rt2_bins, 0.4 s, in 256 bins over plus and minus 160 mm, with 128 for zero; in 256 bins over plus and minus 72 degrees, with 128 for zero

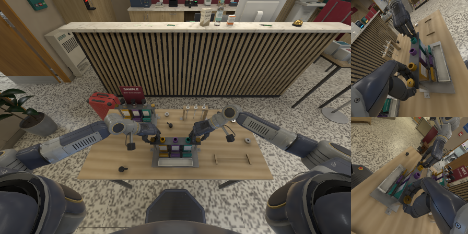R 405 -124 144, 0 0 -100, -6 100 0, 25, tips 15 26 124, 24 67 125, 6 67 125, -10 41 63, -22 39 56. L 404 127 143, 0 0 -100, -44 90 0, 26, tips 15 -26 125, 24 -67 125, 6 -67 125, -10 -39 62, -21 -39 56. Base. Head 0 52. Camera 109 0 725, 61 0 -79, 0 -100 0

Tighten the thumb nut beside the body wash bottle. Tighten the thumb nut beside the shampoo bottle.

0 127 128 127 128 128 196 187 128 128 128 128 128 128 128 129 128 128 128 129 129 128 129 128 128 128 128 128 196 188 128 128 128 128 128 128 128 128 128 128 128 130 128 128 129 128 128 128 128 128
